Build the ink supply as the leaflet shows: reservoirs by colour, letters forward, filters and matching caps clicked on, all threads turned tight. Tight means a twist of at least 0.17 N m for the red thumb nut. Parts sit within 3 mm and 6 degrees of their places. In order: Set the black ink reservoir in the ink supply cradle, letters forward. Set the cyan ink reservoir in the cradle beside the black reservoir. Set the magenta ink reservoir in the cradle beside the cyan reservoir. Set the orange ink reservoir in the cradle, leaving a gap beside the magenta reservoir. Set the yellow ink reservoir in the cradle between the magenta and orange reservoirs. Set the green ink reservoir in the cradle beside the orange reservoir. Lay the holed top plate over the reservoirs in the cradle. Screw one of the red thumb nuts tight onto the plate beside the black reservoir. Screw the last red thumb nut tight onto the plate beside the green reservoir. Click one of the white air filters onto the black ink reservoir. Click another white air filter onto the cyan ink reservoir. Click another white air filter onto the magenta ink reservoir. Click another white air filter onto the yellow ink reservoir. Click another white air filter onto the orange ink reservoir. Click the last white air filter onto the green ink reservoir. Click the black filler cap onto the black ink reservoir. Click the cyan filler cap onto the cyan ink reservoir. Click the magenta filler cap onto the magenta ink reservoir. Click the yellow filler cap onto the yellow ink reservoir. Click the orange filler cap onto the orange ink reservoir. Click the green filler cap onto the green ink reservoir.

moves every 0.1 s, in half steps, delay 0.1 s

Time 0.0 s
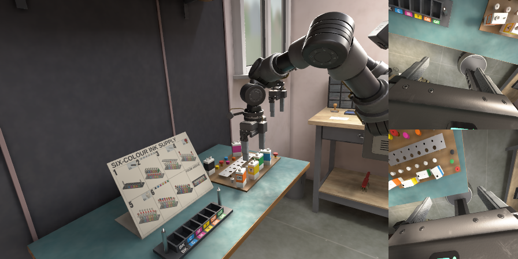C517 R599583562500600500566500575110e666495560 L542590453500600500566500575110e577500404

hold
R500496500 L500496500
R500486500e500486500 L500486500e500486500
R500472500e500470500 L500472500e500470500
R501456501e500456500 L501456501e500456500
R503446500e501450499 L503446500e503450500
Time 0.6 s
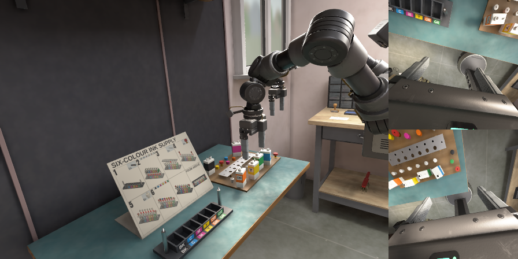C517 R599581562500600500566500575110e666493560 L542588453500600500566500575110e577497404

R503442500e503448497 L503440500e504448498
R500444500e503450497 L500444500e503448500
R500450500e501452499 L500450500e501452501
R500454500e500454500 L500456500e500454500
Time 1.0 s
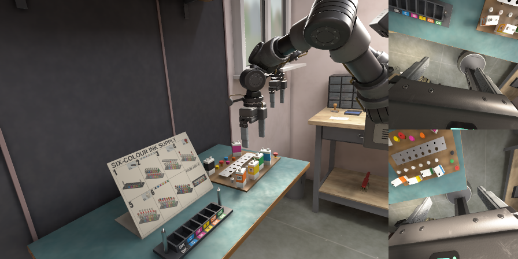C517 R599570562500600500566500575110e667483560 L542577453500600500566500575110e578487404

R500458500e499456501 L500456500e499456499
R500454500e500454500 L500452500e500454500
R500454500e500454500 L500454500e500454500
R501452501e500454500 L501454501e500454500
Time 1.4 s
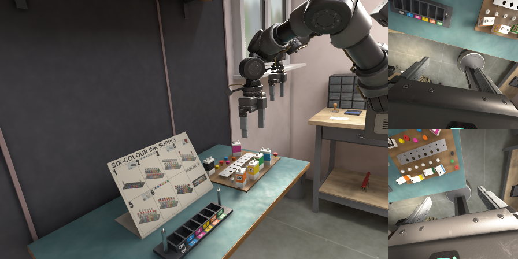C517 R599561562500600500566500575110e667474560 L542568453500600500566500575110e578478404

R501454501e499454501 L501456501e500454500
R500454500e499454501 L500454500e500454500
R500458500e499454501 L500458500e499456499
R500466500e496458504 L500466500e494460500
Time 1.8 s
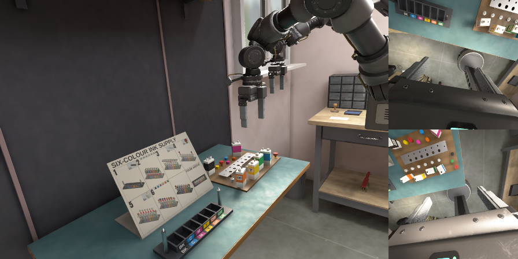C517 R599552563500600500566500575110e667465560 L542559453500600500566500575110e578469404

R500480500e497472503 L500478500e494472500
hold
R501500501
L500500500
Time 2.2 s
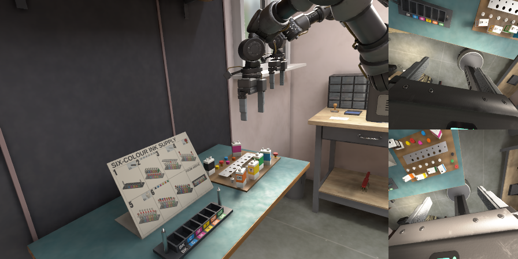C517 R599548562500600500566500575110e666460560 L542555453500600500566500575110e577464404

hold
L503498500
B501500500
B507500501
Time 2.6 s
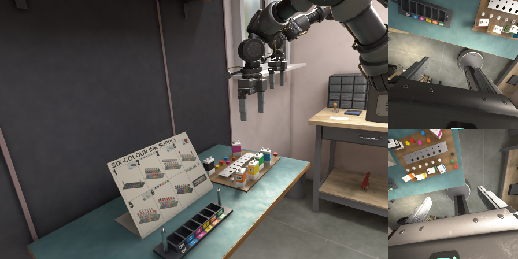C517 R599548563500600500566500575110e666460560 L542555453500600500566500575110e577464404

B519500503
B534500505
B546500507
B556500508
